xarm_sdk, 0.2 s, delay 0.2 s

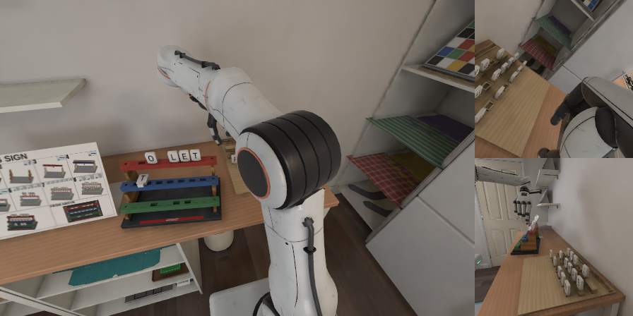R 568 36 276, -5 0 -100, -7 -100 0, 28, tips 21 32 177, 22 101 178, 9 61 106, -14 57 94, -30 55 84. Base. Camera 23 137 677, 73 -18 -66, -24 -97 0
arm.set_servo_cartesian([568.4, 36.2, 275.9, 179.9, 2.7, -3.9])
arm.set_gripper_position(176)
arm.move_thumb(21.3, 31.8, 176.5)
arm.move_index(21.6, 101.2, 178.4)
arm.move_middle(9.1, 61.4, 105.5)
arm.move_ring(-13.8, 56.9, 94.1)
arm.move_little(-29.9, 54.9, 84.0)
base.move(0.0, 0.0, 0.0)

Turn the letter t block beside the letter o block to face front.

arm.set_servo_cartesian([568.5, 37.3, 275.8, 179.7, 2.7, -3.9])
arm.set_gripper_position(177)
arm.move_thumb(21.5, 31.9, 176.6)
arm.move_index(21.4, 101.2, 178.2)
arm.move_middle(9.0, 61.6, 105.9)
arm.move_ring(-13.9, 56.7, 93.5)
arm.move_little(-29.4, 54.9, 84.2)
base.move(-37.9, 98.1, -0.1)
